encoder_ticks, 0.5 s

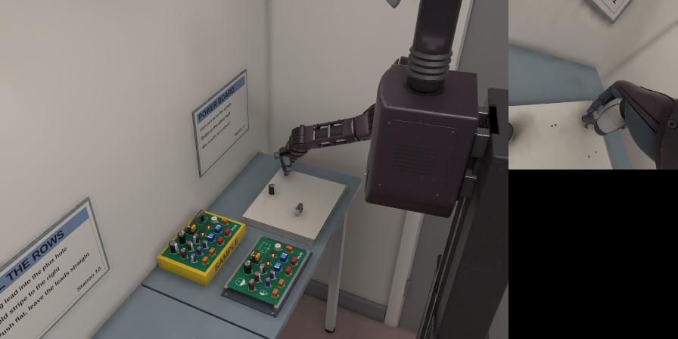R joints 7 46 -20 68 12 -49 71, 426 -479 836, 0 0 -100, 61 -79 0, 2, tips 12 27 104, 14 48 105, 6 37 55, -8 33 50, -18 33 45. Torso joints 839. Base. Camera 63 790 1792, 29 -76 -59, -94 -33 -3
2129,2567,1817,2824,2183,1492,2855,2,12,27,104,14,48,105,6,37,55,-8,33,50,-18,33,45,839,0,0,2048

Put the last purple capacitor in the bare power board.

2090,2621,1831,2932,2225,1451,2837,1,14,38,101,16,37,101,6,38,53,-8,34,48,-18,34,43,839,0,0,2048
